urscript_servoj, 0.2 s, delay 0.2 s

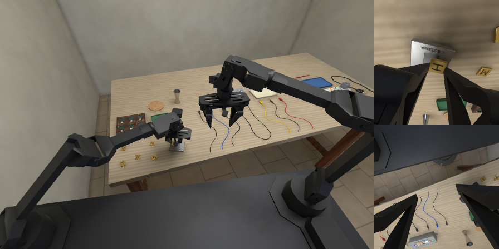R joints 54 1 83 4 98 53, 259 -178 290, -7 1 -100, -2 100 1, 66. L joints 59 55 44 -12 76 48, 400 -22 43, 23 2 -97, 23 97 7, 24. Camera -127 -11 708, 69 -9 -72, -14 -99 0
servoj([0.9365, 0.0091, 1.4477, 0.0629, 1.7180, 0.9250]) # right
rq_move(0) # right
servoj([1.0363, 0.9521, 0.7661, -0.2126, 1.3266, 0.8354]) # left
rq_move(162) # left

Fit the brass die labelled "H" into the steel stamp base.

servoj([1.0372, 0.9561, 0.7595, -0.2097, 1.3235, 0.8360]) # left
rq_move(202) # left
